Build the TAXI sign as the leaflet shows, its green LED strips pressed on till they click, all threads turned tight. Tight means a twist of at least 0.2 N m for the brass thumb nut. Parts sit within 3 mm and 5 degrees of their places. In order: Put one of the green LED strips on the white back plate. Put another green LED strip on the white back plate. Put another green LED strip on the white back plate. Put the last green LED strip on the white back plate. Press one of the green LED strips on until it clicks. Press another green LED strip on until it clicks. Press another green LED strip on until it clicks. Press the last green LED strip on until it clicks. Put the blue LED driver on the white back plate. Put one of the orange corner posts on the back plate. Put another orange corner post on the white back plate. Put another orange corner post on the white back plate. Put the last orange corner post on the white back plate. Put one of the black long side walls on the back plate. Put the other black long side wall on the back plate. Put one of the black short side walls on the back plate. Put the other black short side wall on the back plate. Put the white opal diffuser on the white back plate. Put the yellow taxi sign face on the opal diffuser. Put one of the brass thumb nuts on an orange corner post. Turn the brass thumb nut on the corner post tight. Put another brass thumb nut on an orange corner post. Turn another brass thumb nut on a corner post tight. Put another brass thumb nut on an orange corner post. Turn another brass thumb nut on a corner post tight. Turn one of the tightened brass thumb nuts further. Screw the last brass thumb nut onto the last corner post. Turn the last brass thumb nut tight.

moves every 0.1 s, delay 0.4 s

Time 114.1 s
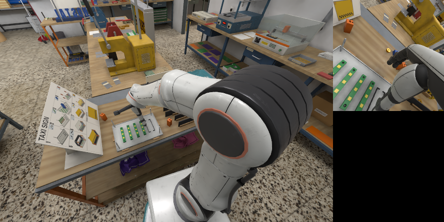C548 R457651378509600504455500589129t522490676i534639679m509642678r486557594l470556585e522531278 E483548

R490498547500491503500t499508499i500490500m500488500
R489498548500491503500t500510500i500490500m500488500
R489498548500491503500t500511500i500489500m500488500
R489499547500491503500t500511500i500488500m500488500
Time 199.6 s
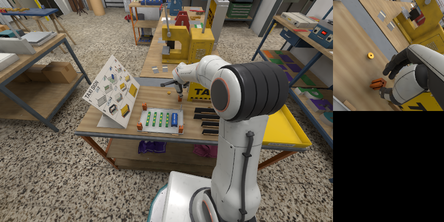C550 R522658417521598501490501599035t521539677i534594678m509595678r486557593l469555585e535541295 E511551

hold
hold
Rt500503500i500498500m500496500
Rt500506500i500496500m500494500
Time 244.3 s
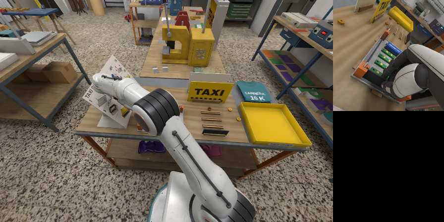C550 R460661374507600499599493492000t522556676i535575679m509576678r486560580l469559572e492566303 E511551

Rt500499500i500502500m500502500
Rt500499499i500502499m500502499
Rt500498500i500503500m500503500
Rt500494500i499508500m500506500r500499502l501498504
Ri499506500r500497509l500498504
Rt500498500l501498508
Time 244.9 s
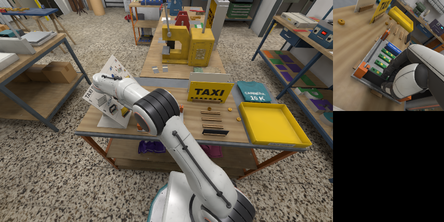C550 R460661374507600499599493492003t521553677i535577679m509578678r486560580l469559572e492566303 E511551

Rr500499504l501498506
Rr500500503l500500504
Rr500500503l500500502
Rl500500503
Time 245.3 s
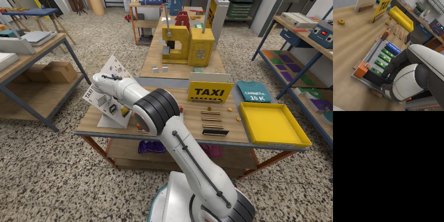C550 R460661374507600499599493492015t521548676i534584678m509584678r486558586l469557576e492566303 E511551

Rr500500503
Rr500500503
R501493498l501499501
R502481497
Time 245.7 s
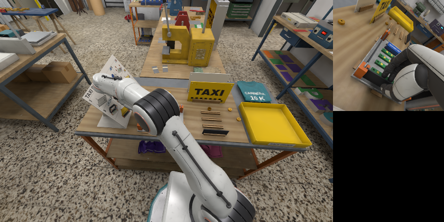C550 R460661374507600499599493492014t521549676i534584678m509584678r486557591l469556582e492566303 E511551

R506470491
R512466480
R517471470
R522479462
R524487458
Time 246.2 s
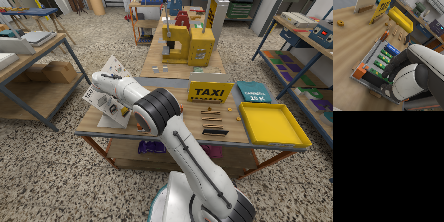C551 R460657374507600499599493492014t521549676i534584678m509584678r486557594l470555585e493565302 E511551

R525489457
R524491459
R523495460
R519503468
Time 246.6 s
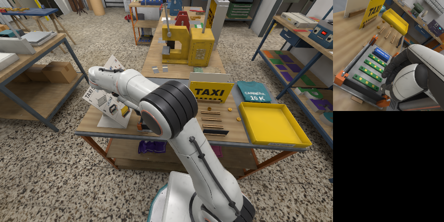C550 R467645362506600499600494492014t521549676i534584678m509584678r486557594l470555585e501551292 E511551

R512511481
R505513491
hold
hold
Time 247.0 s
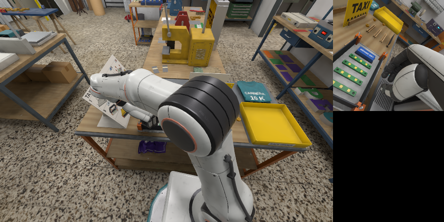C550 R477642345506600500600494492014t521549676i534584678m509584678r486557594l470555585e512540280 E511551

hold
hold
B499505500
B498517500
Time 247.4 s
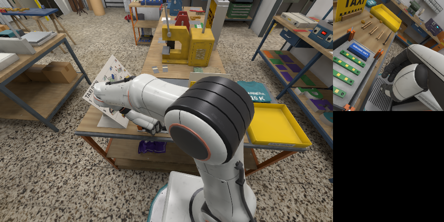C550 R480646340507600499599493492014t521549676i534584678m509584678r486557594l470555585e514539278 E511551

B496531500
B495541499
B495539499
B496528500
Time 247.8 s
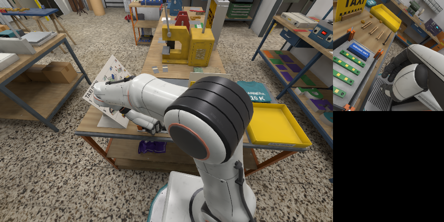C550 R480646340507600499599493492014t521549676i534584678m509584678r486557594l470555585e513539278 E511551

B498511500
hold
hold
hold
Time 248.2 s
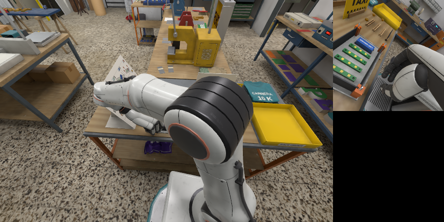C550 R480646340507600499599493492014t521549676i534584678m509584678r486557594l470555585e514539278 E511551

hold
hold
hold
R503499500500499500500t500499500
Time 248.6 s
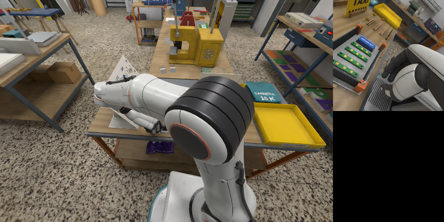C550 R480646340507600499599493492014t521549676i534584678m509584678r486557594l470555585e513539278 E511551

R512499504500496500500t500498500i500502500m500502500
R524499508500491501500
R536498512500487501500
R542497514500484501500
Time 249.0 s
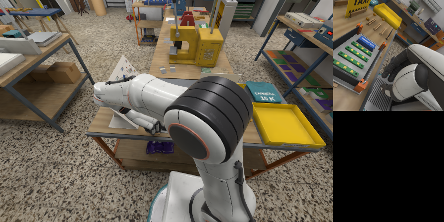C550 R480646340507600499599493492014t521549676i534584678m509584678r486557594l470555585e513539278 E511551

R545497515500482500500
R546498515500482500500
R545498515500482500500
R545497514501483500500
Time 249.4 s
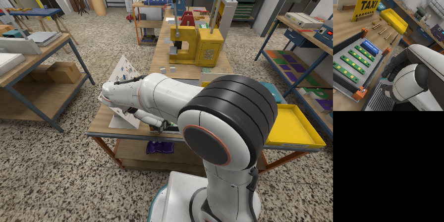C550 R489646343506600499600494505018t521547676i534586678m509586678r486557594l470555585e520536274 E511551

R546497512501483500500
R545497510501482499500
R547497507501482499500
R548498504501482500500
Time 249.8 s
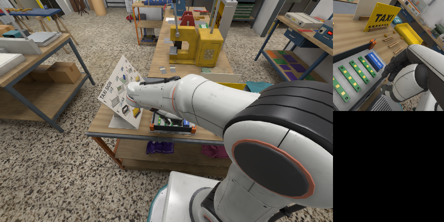C550 R508645350504600499595496532018t521547676i534586678m509586678r486557594l470555585e532531265 E511551

R548498501501483500500
R547497498501483499500
R547497495501482499500
R546497493501483500500
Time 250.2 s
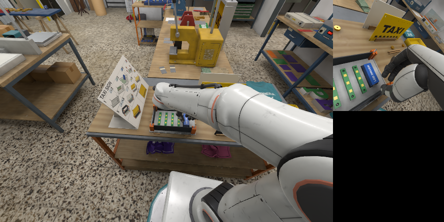C550 R527645355503600499583498556018t521547676i534586678m509586678r486557594l470555585e543530253 E511551

R540498492501486500500
R534498492501488500500
R530498492501489499500
R527498493501490499500
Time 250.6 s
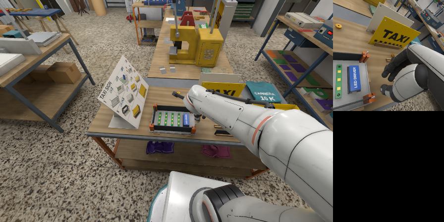C550 R548644355502600499564500577018t521547676i534586678m509586678r486557594l470555585e545531237 E511551

R524498494500492499500
R522499494500493500500
R521499494500493500500
R521499494500492499500
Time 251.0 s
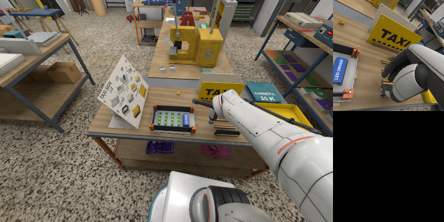C550 R562644352501600499547500588018t521547676i534586678m509586678r486557594l470555585e539533229 E511551

R521501494500492500500
R521502494500492500500
R521502495500492500500
R521504495500491500500
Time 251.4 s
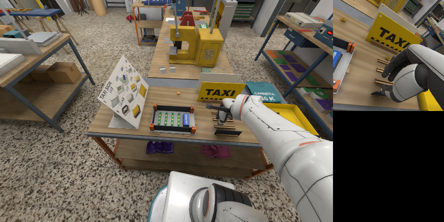C550 R572643350500600500536500593018t521547676i534586678m509586678r486557594l470555585e534533229 E511551

R520512494500490500500
R519520495500490500500
R514523496500491500500
R508522498500494499500
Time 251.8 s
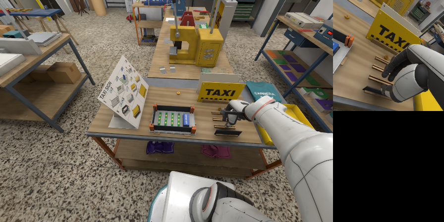C550 R581644347499600500524500597018t521547676i534586678m509586678r486557594l470555585e532532235 E511551

R502514499500497499500
R500506499
hold
hold
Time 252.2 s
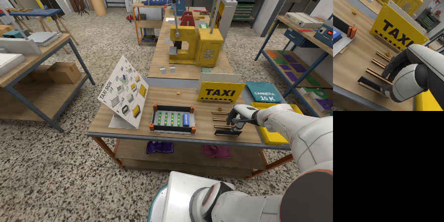C550 R588651345498600500510500600018t521547676i534586678m509586678r486557594l470555585e536530245 E511551

hold
hold
hold
R499500500
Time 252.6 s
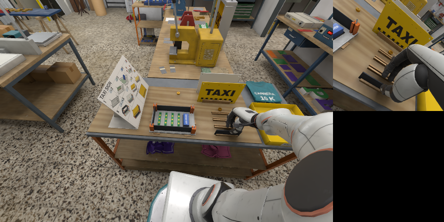C550 R589655345499600500507500600018t521547676i534586678m509586678r486557594l470555585e538530248 E511551

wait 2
R500509500
R500518500
R500519500499500500500
R500513499
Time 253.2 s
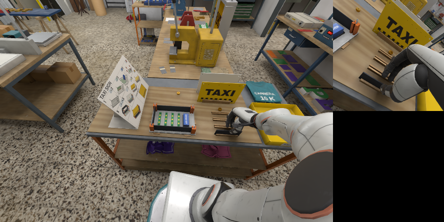C550 R588655345499600500507500600018t521547676i534586678m509586678r486557594l470555585e538530248 E511551

R500506499
hold
hold
hold
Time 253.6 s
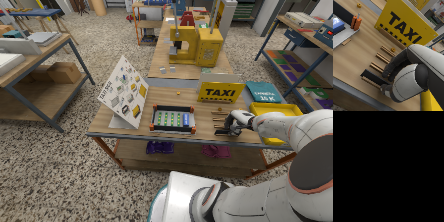C550 R588662345499600499507501600018t521547676i534586678m509586678r486557594l470555585e541530252 E511551

Rt500505500i500494500m500495500
hold
Ri499493499m500495500
Rt500504500i499493499m500495500
Rm500495500
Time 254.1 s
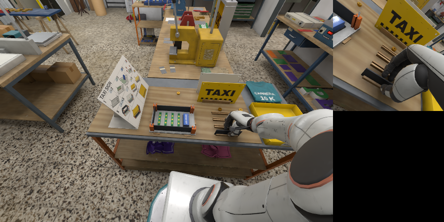C550 R588663345499600499507501600018t521547676i534586678m509586678r486557594l470555585e542530253 E511551

Rt500504500i500496500m500495500
Rt500501500i500499500m500499500
R500500500t501509497i499496498m500497498r500500498l500501498
Rt502519493i498492496m499493495r500500496l501500496
